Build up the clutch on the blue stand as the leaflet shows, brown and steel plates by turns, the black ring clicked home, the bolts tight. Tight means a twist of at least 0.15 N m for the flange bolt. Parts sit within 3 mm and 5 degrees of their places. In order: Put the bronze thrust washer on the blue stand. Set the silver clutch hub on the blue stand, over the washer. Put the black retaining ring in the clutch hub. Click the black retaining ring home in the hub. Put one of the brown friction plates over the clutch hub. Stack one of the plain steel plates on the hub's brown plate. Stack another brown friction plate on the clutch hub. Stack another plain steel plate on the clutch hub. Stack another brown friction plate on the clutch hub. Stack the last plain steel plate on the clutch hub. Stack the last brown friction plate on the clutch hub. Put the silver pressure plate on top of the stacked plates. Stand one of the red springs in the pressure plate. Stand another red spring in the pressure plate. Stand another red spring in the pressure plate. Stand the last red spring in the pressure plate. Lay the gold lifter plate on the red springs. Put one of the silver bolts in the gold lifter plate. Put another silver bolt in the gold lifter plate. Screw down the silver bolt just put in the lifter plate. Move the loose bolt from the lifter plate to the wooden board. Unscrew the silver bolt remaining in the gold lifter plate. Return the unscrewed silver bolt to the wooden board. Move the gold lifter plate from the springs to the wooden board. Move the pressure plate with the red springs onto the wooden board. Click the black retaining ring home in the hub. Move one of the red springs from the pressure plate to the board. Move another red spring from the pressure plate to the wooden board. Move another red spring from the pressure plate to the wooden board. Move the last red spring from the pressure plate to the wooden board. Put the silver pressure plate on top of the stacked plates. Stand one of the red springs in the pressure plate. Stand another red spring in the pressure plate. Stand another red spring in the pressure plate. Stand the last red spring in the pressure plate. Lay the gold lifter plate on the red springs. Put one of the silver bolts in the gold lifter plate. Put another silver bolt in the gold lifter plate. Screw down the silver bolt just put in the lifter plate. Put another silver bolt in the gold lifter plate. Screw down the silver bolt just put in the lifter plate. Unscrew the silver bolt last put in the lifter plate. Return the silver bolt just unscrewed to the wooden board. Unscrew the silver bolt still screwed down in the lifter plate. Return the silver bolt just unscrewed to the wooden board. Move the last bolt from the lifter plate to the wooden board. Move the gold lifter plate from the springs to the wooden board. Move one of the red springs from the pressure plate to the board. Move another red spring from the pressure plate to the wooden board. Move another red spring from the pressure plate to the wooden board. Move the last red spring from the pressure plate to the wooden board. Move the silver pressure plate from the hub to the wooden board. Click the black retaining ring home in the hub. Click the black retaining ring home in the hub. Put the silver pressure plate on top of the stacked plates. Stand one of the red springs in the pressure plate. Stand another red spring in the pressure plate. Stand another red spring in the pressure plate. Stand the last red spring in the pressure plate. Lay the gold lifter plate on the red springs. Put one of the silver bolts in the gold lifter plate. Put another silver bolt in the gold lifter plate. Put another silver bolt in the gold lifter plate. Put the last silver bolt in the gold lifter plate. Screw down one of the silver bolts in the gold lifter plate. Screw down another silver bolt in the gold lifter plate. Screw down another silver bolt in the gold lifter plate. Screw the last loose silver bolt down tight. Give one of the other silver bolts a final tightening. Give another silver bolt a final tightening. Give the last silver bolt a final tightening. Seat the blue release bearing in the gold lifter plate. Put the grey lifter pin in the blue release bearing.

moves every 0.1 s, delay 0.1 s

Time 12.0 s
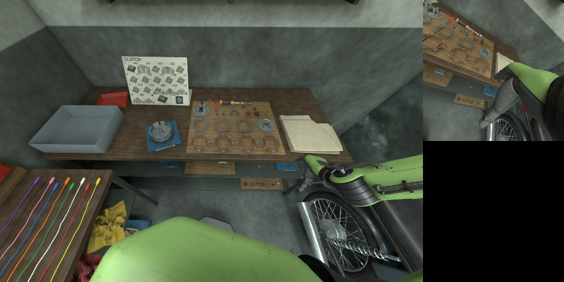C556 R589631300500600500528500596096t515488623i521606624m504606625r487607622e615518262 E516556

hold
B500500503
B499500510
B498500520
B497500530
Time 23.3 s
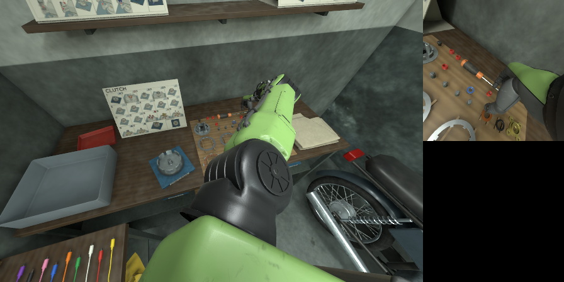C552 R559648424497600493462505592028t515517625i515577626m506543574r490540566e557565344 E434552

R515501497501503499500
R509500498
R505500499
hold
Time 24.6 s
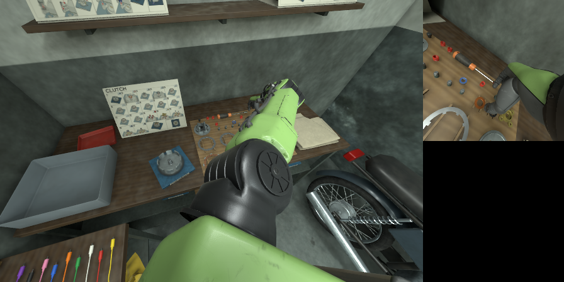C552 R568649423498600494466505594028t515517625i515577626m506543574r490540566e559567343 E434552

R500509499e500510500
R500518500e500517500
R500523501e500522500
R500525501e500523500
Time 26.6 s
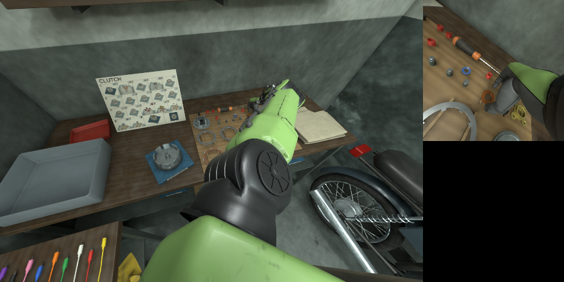C552 R568652423499600496469503595028t515517625i515577626m506543574r490540566e560567342 E434552

R500509499502503499500
R500506500502501499500
R500504500
R500501500
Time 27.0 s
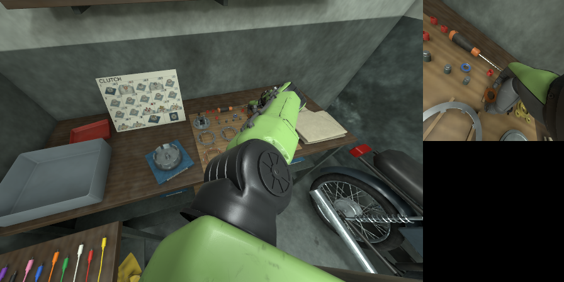C552 R568656423500600500473500596028t515517625i515577626m506543574r490540566e561569341 E434552

hold
hold
Rt500505500i500496500
Rt500506500i500495500
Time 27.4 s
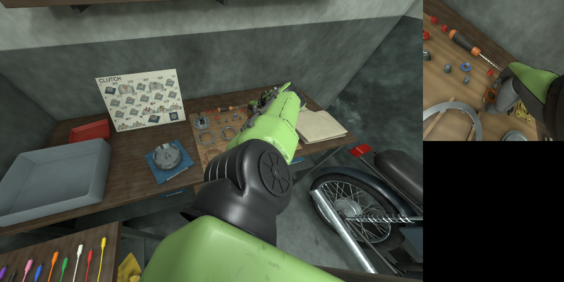C552 R568656423500600500473500596028t515517625i515577626m506543574r490540566e561569341 E434552

Rt500506500i500495500
Rt500505500i500495500
Rt500501500i500499500
Rt500505499i501495499m500500499r500500499
Rt500509498i501491498m500500497r500500497
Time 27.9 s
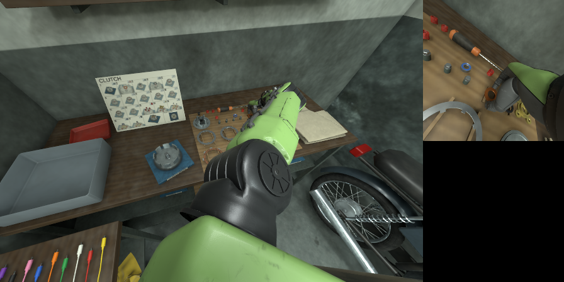C552 R568656423500600500473500596021t515522625i515573626m506543574r490540566e561569341 E434552

Rt500512497i501488497
Rm500500497r500500497
Rt501509498i501491498m500500497r500500497
Rt500503500i500497500m500500497r500500497
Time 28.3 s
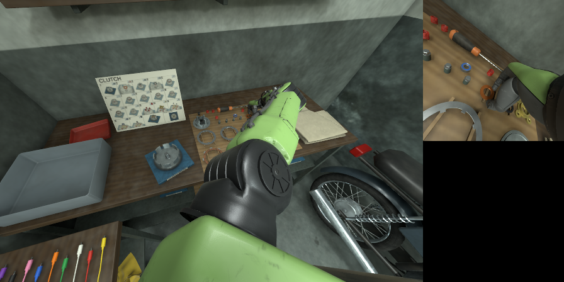C552 R568656423500600500473500596008t515530623i516564624m506543571r490540563e561569341 E434552

Rt500502500i500498500m500500497r500500497
Rt499498502i498503502m500500505r500500505
Rt500499502i499502502
Rt499500502i499501502
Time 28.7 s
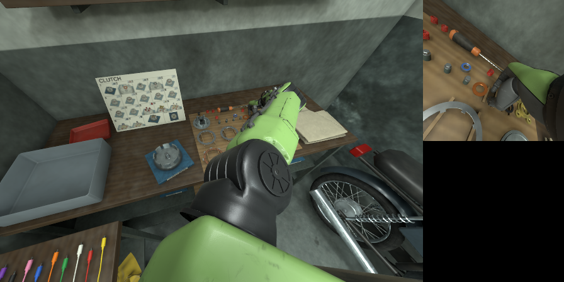C552 R568656423500600500473500596004t516533623i516562624m506543569r490540561e561569341 E434552

Rt500504500i500497500
Rt500506500i501495500
Rt500506500i501494500
hold
